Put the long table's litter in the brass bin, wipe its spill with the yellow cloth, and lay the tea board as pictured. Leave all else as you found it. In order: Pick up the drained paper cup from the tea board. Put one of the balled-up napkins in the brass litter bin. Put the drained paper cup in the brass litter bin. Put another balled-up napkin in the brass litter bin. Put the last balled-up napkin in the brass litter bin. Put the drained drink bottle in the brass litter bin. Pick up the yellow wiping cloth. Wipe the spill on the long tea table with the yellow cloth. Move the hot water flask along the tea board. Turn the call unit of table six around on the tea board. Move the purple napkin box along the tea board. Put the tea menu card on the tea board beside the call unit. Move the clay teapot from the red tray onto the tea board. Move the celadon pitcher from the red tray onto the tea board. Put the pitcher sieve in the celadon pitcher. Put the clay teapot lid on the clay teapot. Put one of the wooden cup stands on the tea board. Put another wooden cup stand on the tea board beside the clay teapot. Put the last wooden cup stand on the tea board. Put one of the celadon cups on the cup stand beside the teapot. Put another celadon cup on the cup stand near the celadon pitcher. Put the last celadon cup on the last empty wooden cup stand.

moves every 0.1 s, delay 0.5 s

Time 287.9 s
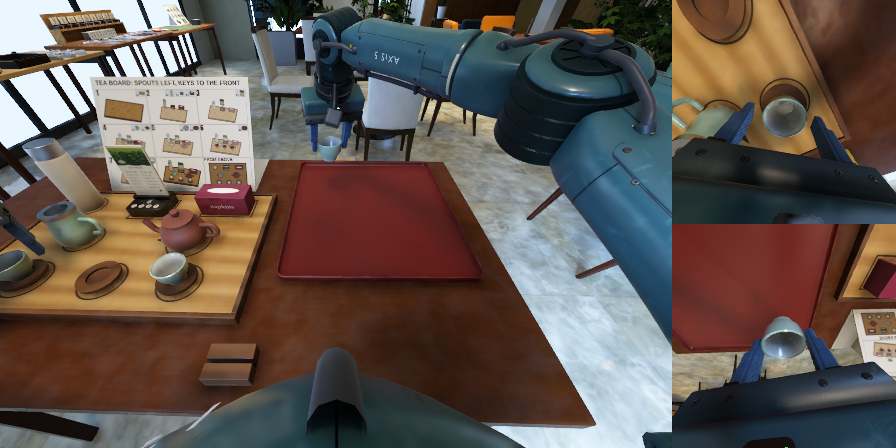C545 R498568380492594533402500478056e551522305 L351593321500600500426500432079e365542247 E500543

hold
hold
B500500503
B499500511
B497500522
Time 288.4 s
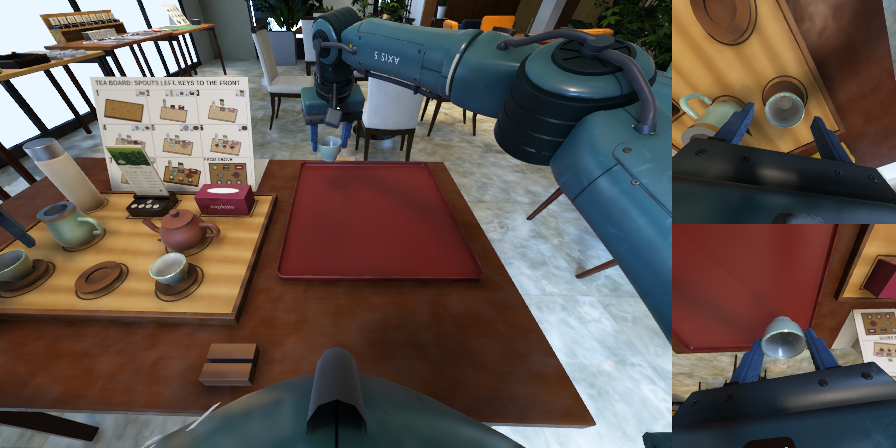C545 R498568380492594533402500478056e551522305 L351589321500600500426500432079e365542247 E500543

B495501533
B494501544
B494501554
B493500562
B492500567
B490501573
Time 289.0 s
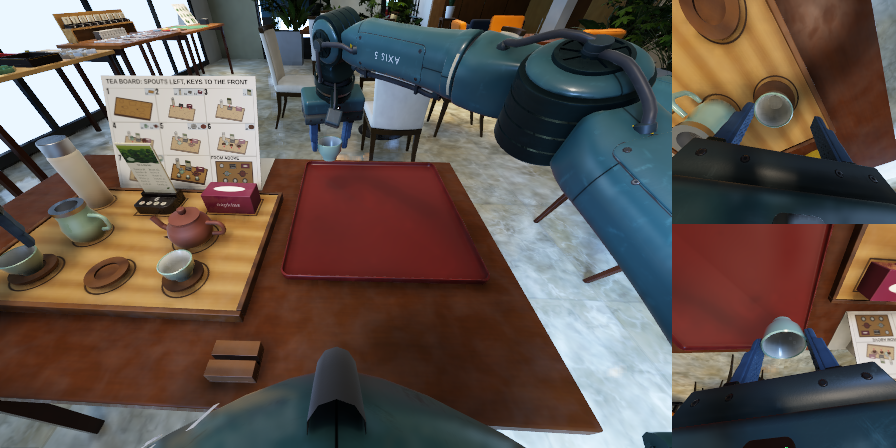C545 R498568380492594533402500478056e549522305 L351589321500600500426500433079e365542245 E500543

B490501576
B490501578
B491501577
B491501574
R500500500 B491500570
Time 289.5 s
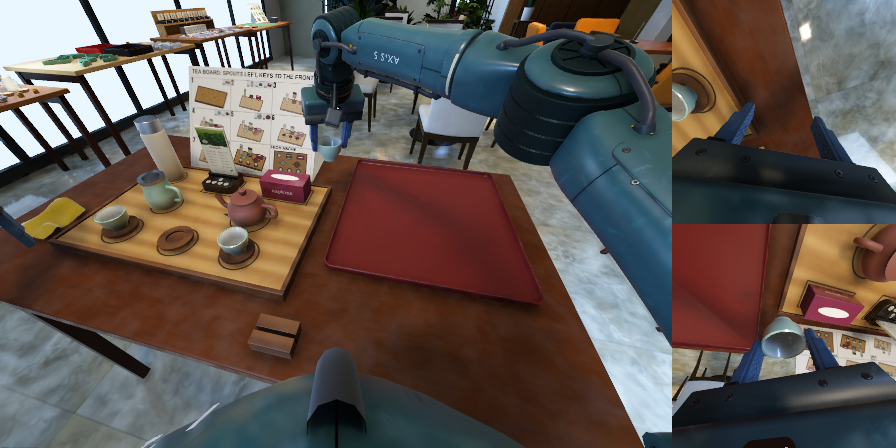C545 R498568380493594533402500478056e548522305 L351589321500600500426500432079e364542243 E500543

B492500565
B493501557
B494501548
B495500538
B497500528
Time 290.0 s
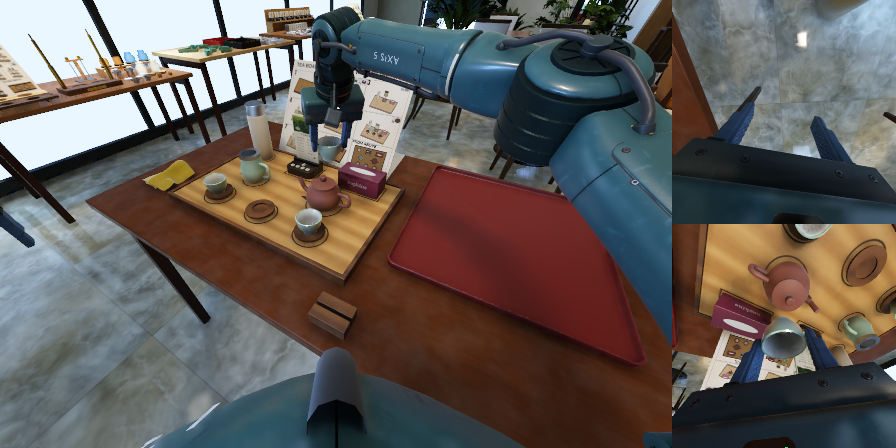C545 R498568380493594533402500478056e548522305 L351589321500600500426500433079e365542243 E500543

B498500517
hold
hold
hold
hold
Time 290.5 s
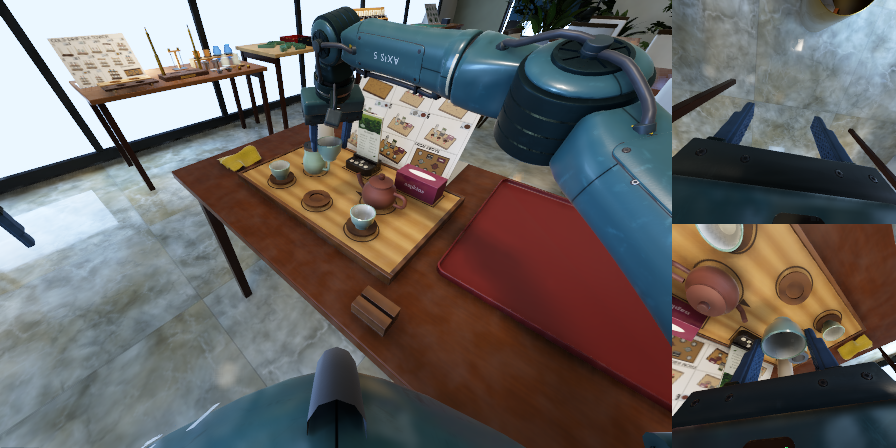C545 R498568380493594533402500478056e550522305 L351589321500600500426500433079e365542246 E500543

hold
R498512499
R496524498
R495528498
R495526498
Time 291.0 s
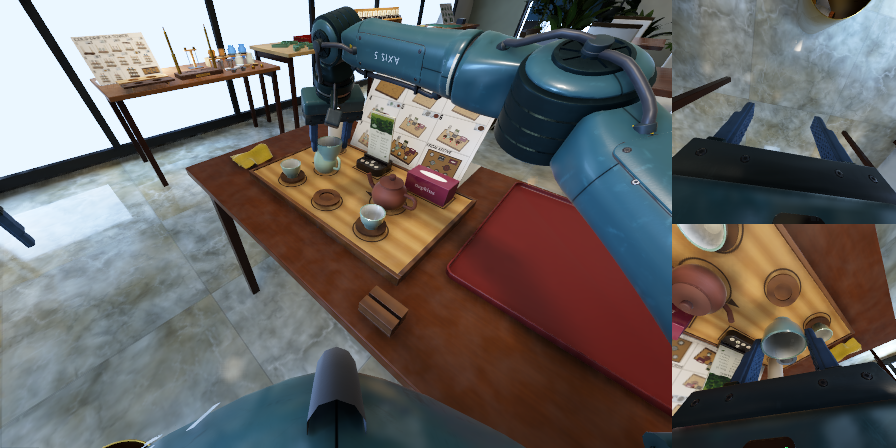C545 R498568380492594533402500478056e551522305 L351589321500600500426500433079e365542247 E500543

R496525498500499500500
R498521499
R500515500
R500509500
R500505500
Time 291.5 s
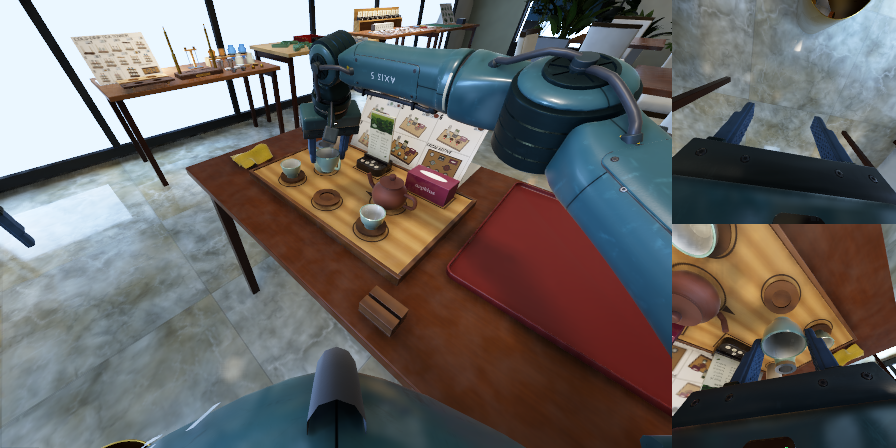C545 R496578379492594533402500478056e551526306 L351589321500600500426500432079e365542247 E500543

R500503500
hold
hold
hold
R500507503501500499500
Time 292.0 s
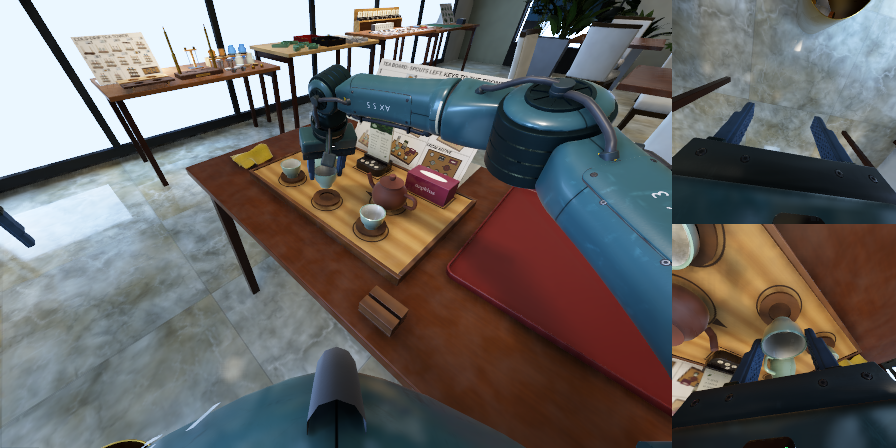C545 R495587379492594533403500477056e552530306 L351589321500600500426500433079e365542247 E500543

R501515505
R501520504
R500519503
R500514501
R500509500
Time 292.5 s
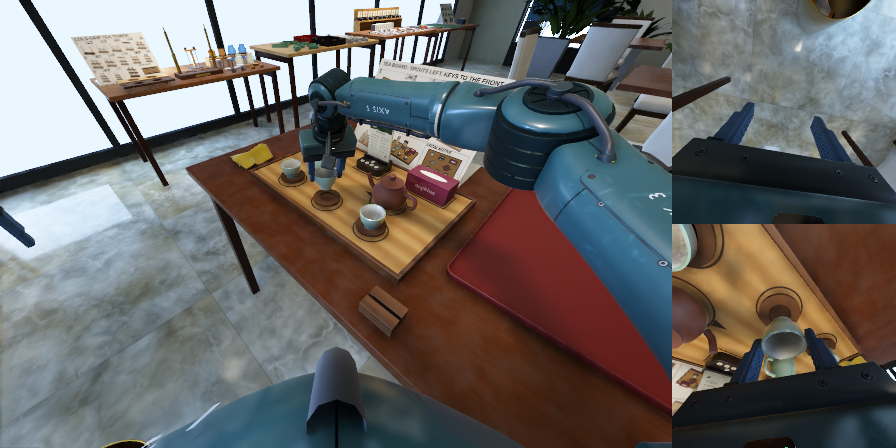C545 R495588379493594534403500477056e551531307 L351589321500600500426500432079e365542248 E500543

R501505500
R500503500500500500524
hold
hold
hold
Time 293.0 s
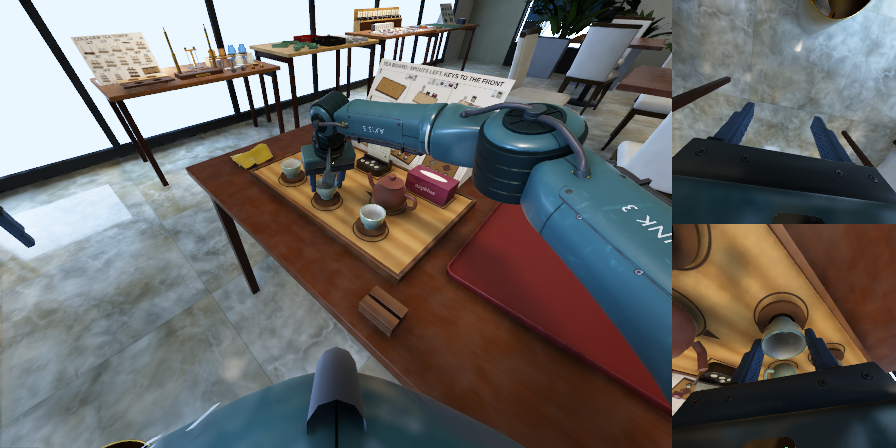C545 R495597381493594534403501477056e550536307 L351589321500600500426500432079e365542247 E500543

hold
hold
hold
hold
R505483490499500501500 L519494496
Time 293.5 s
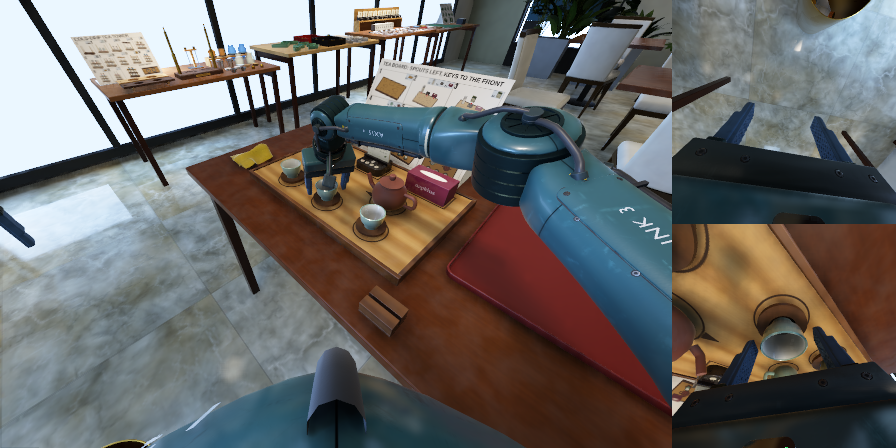C545 R495598381493594534403501477080e550536307 L351589321500600500426500432079e365542248 E500543

R512468480498500501500 L538488492
R523470471497501500500 L545485490
R529482466496501499500 L545486490
R532487464495501499500 L546486490
R534488463495501499500 L546486490
R534488463495501499500e540482485 L545486490
R533488463494501498500e537484483 L545486491
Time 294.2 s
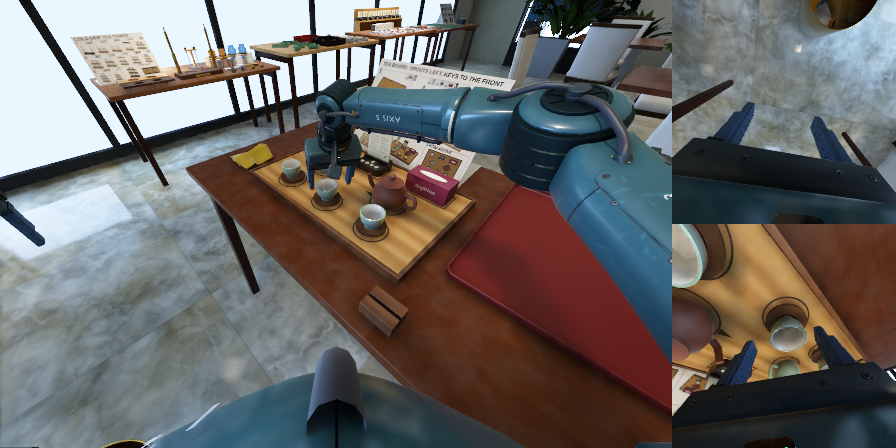C545 R500588373492595532403500478080e561528306 L364585318499600500426500433079e365542244 E500543

R533488463494501498500 L545486490
R534489463495500499500 L545486490
R534488463495500499500 L546486490
R533488462494501499500 L546486491
R533488462494501499500 L545487491
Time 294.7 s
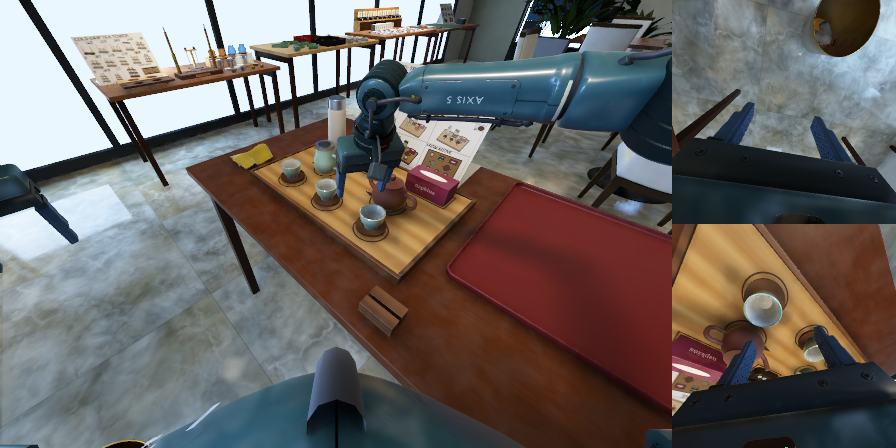C545 R518581353495597524402500479080e584519299 L389578312499600500426500433079e365541243 E500543

R534488463495501498500 L545486490500500499500e507488523
R534488463495501498500e530497471 L545486490
R533488463494501499500e529499470 L543487491
R533488463494501499500e528503469 L535490493
R534488462495500499500e527506467 L524493495
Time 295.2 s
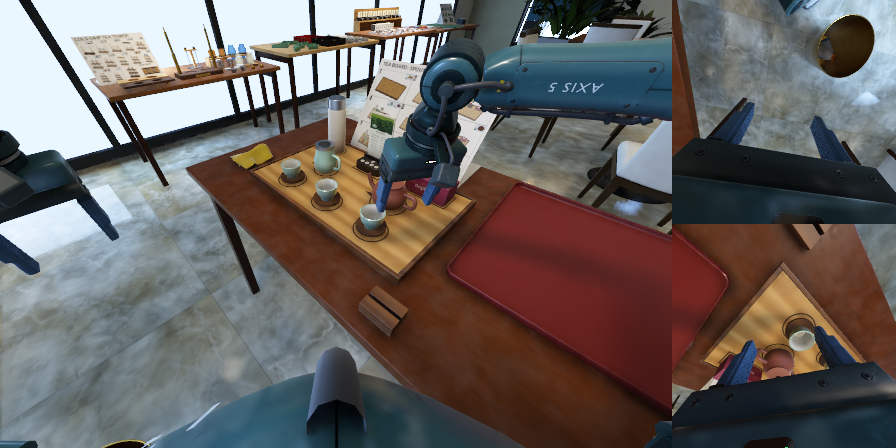C545 R535574332496599515402499480080e603516286 L413570306499600500426500432079e367539253 E500543

R534488462495500499500 L514496497
R532488464495501499500 L509497498
R525491472495501499500 L505498499
R517494481496500499500 L502499500
R511496488
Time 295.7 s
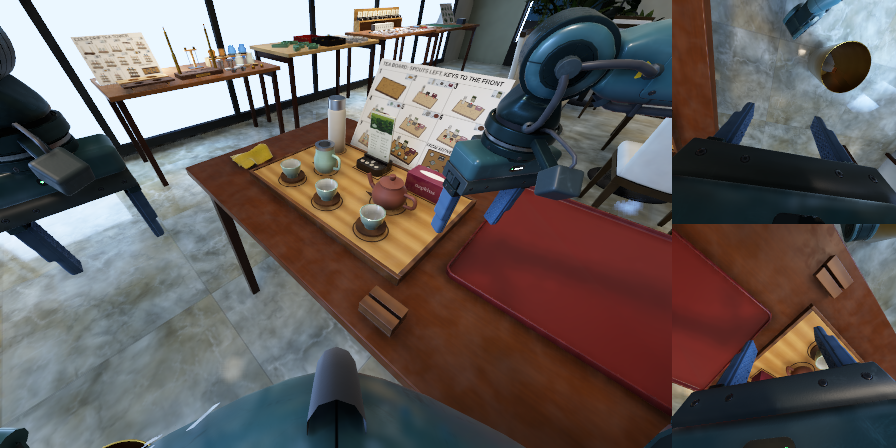C545 R553568312498600507402500482080e618517269 L433564301499600500426500432079e372532265 E500543

R507498492
R504499496 L500500500
R502499498
hold
R500500500
